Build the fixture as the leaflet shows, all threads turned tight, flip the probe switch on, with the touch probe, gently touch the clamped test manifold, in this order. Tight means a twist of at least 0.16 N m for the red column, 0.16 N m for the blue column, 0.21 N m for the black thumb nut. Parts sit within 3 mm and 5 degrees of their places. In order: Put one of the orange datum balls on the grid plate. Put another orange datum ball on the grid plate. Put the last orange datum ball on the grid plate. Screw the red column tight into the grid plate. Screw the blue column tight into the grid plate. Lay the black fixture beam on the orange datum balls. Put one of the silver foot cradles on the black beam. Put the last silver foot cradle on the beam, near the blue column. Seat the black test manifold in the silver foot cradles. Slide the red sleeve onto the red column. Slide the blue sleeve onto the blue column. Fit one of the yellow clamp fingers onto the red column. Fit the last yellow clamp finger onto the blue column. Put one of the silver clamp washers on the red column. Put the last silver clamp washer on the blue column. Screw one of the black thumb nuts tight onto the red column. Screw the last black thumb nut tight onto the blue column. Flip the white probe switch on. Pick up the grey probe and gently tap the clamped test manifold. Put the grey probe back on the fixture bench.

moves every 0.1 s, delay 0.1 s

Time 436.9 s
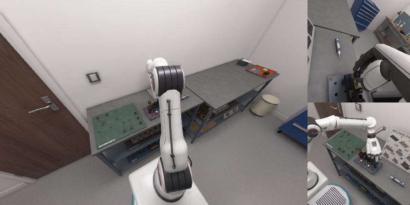C545 R532645425500600501597500477015t511548675i535583678m508585677r486559580l469559573e513549327 E472545

R501499499499545501500t521531489i496485494m500488494r500502499
R501499499499545501500
R502499501499533501500t524530489i496482493m499491496
R503499502i496480493m500495498
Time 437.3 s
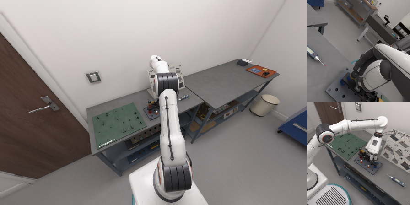C545 R531646424501600501563500422009t510552674i534585678m508579674r486561579l469559572e515564343 E472545

R503499502500503501500t526527489i495479492
hold
R504499501500500501500t522526490i495479492
Rt513512497i498490497m500498499
